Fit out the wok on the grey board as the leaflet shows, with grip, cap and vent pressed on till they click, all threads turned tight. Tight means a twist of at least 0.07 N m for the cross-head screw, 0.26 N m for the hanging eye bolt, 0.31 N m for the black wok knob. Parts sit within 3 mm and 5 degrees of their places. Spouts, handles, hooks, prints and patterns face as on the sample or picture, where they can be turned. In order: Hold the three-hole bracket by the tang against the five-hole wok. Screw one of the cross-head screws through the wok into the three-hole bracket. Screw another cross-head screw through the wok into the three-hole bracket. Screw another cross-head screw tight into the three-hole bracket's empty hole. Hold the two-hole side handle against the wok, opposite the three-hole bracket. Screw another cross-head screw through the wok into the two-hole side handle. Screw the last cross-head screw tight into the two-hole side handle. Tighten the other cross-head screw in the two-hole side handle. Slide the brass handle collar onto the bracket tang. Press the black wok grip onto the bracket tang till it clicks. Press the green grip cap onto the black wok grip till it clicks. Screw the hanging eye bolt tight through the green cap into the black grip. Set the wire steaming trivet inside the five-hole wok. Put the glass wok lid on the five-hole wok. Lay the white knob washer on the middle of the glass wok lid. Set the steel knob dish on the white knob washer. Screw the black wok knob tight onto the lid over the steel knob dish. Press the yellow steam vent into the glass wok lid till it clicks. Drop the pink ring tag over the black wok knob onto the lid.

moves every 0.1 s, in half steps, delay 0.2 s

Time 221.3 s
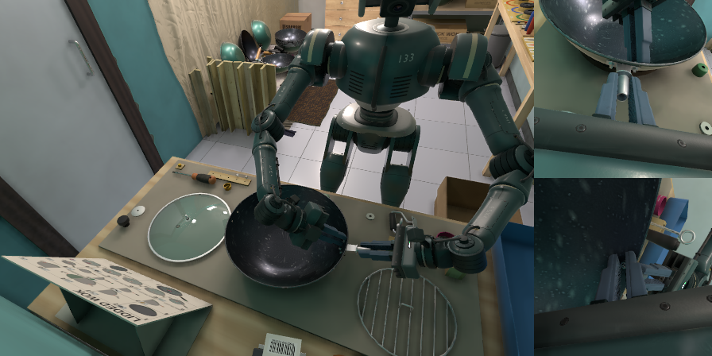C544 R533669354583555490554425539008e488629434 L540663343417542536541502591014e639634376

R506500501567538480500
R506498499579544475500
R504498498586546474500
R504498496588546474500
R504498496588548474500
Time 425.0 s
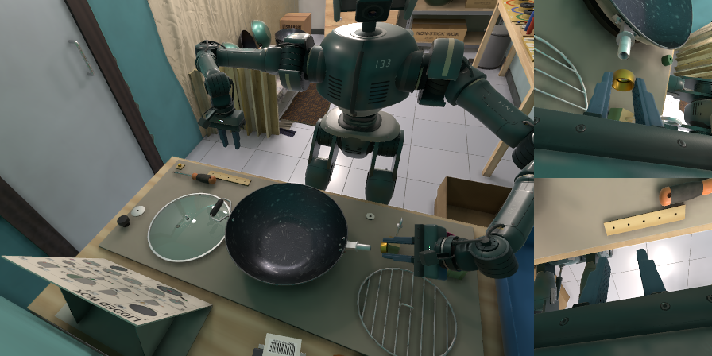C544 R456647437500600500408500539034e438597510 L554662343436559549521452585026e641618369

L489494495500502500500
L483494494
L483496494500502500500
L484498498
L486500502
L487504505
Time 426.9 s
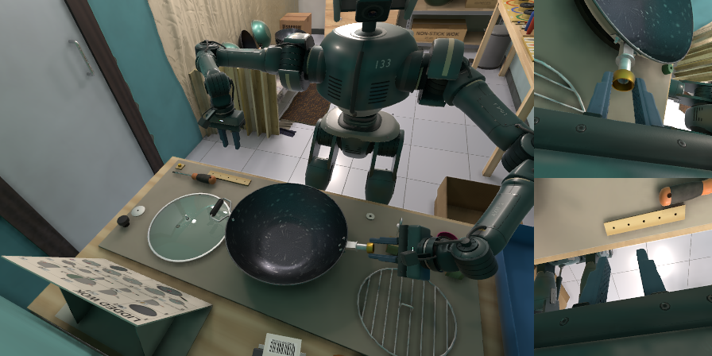C544 R456647437500600500408500539034e438597510 L546662343436559550522452585026e635619367

L489504505
L487504505
L487504505
L489504505
L489504505
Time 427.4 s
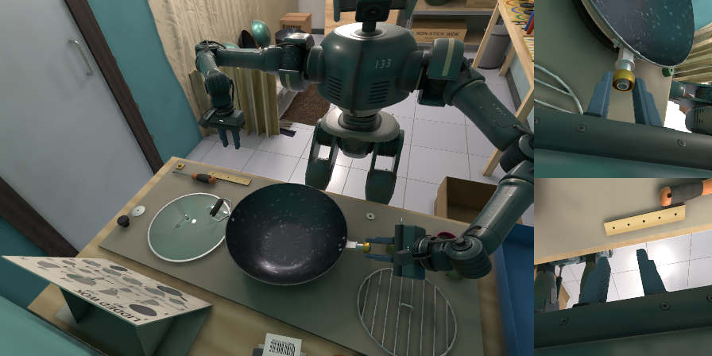C544 R456647437500600500408500539034e438597510 L544663344436559550522452585026e633619367

L489504505
L492502503
hold
hold
hold
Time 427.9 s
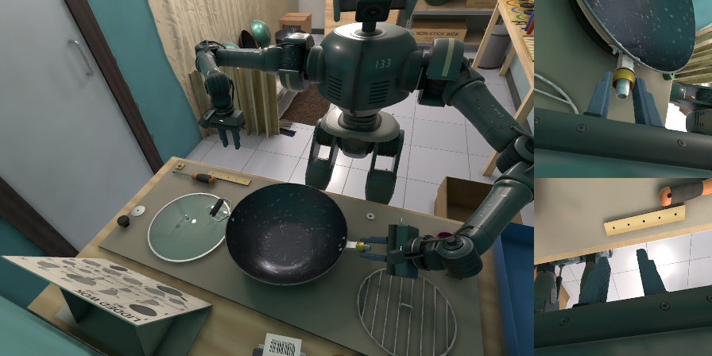C544 R456647437500600500408500539034e438597510 L541664345436559550522451585026e632620367

L500500500500500498523
hold
hold
hold
hold
hold
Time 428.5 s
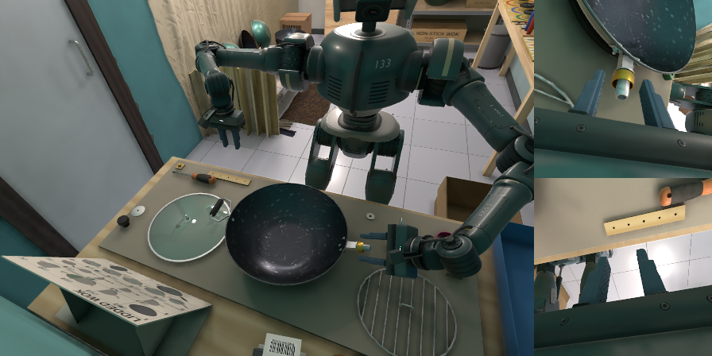C544 R456647437500600500408500539034e438597510 L541664345437559550522451585049e632620367

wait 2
L506498499
L517496494
L532490488492504499500
L546484483480510498500
L548482486466518496500
L539486491457526493500
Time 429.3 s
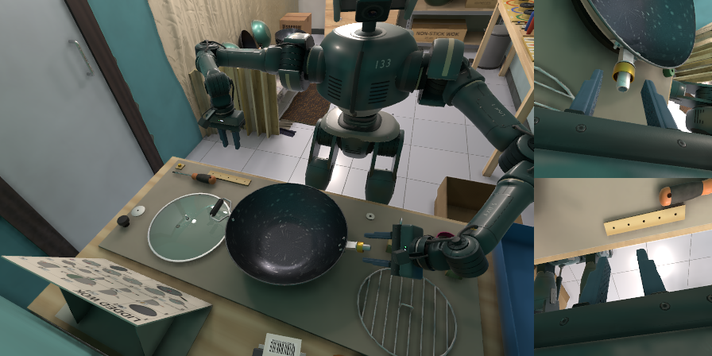C544 R456647437500600500408500539034e438597510 L545663344438560550522453585049e634619367

L531488496451532488500
L529488497452536484500
L532486498454538482500e510454499
L536484500456540481500e512454501
L540478501456542481500e514462502
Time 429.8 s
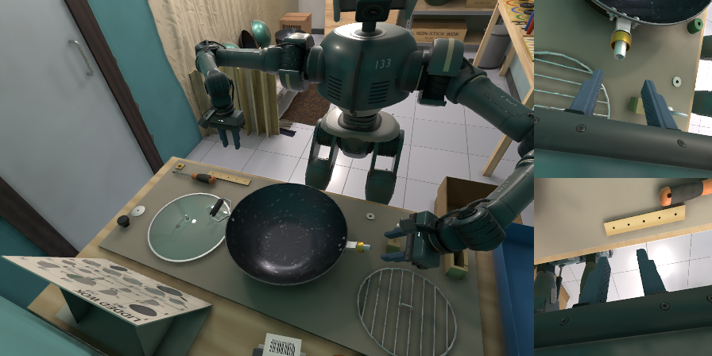C544 R456647437500600500408500539034e438597510 L555659342454582535542485590049e640610368

L546476501458542479500
L552470500460542477500
L560466501463544473500
L564462504467544472500
L568460506471544468500
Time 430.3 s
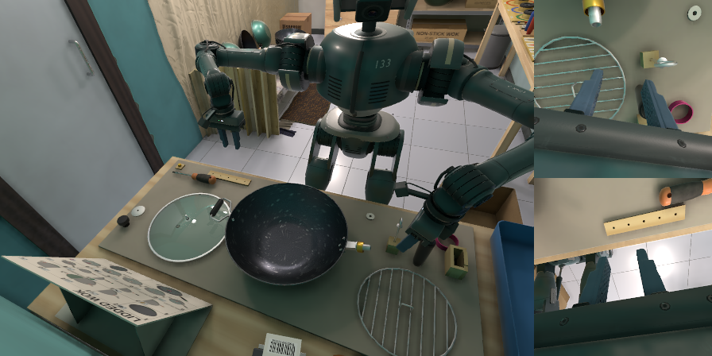C544 R456647437500600500408500539034e438597510 L566653342480597510572508569049e645600369

L560476505477538471500
L540508505484526480500
L520532502493512491500
L508536501498504496500
L502526500
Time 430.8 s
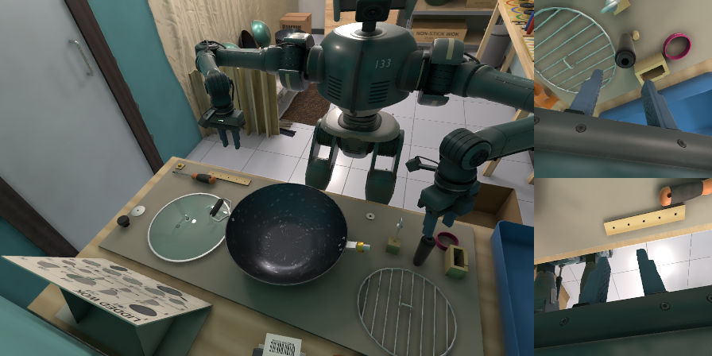C544 R456647437500600500408500539034e438597510 L582647343504599488593501538049e651595372

L498512500500500500500
hold
hold
hold
L498508498
L496518496
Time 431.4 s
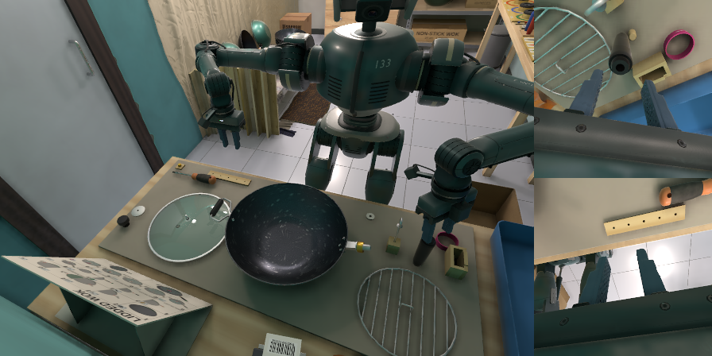C544 R456647437500600500408500539034e438597510 L582652343505599487593500536049e652597372

L495528493
L495534493
L496536496
L500536498
L500536500
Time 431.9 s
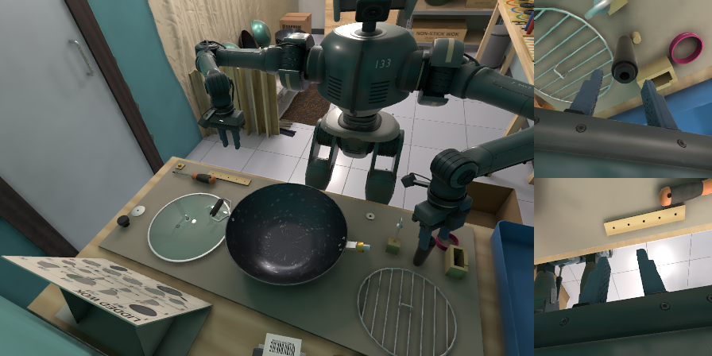C544 R456647437500600500408500539034e438597510 L581659342505599487593500536049e650599372

L502536500
L500536500e500504500
L500536500e496506498
L500536500
L500536500
